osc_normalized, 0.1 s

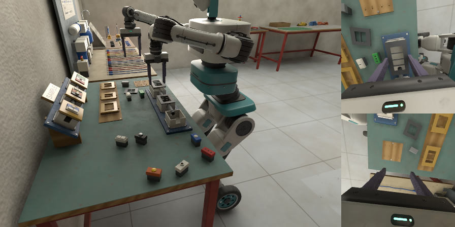R 428 -421 188, 0 0 -100, 100 3 0, 88. L 322 -135 88, 0 0 -100, -100 -3 0, 71. Base. Camera 531 987 508, -22 -85 -49, -97 25 -1

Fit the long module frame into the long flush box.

[0.000, 0.000, 0.000, 0.000, 0.000, 0.000, -0.37, 0.003, -0.001, -0.031, 0.000, 0.000, 0.000, 0.05, 0.000, 0.000, 0.000]
